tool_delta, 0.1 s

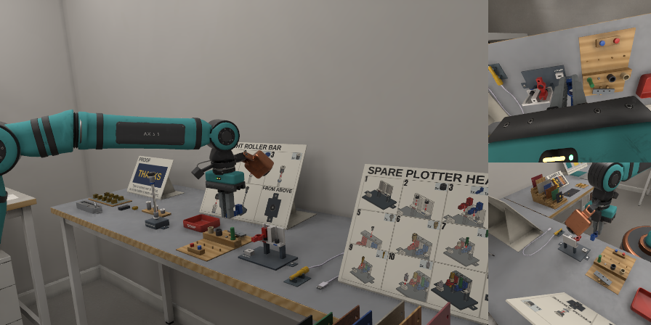R -75 357 1179, -1 100 0, -75 -1 66, 11. Camera 491, -1 18 98, 100 8 0

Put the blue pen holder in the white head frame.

R498439500501500504489
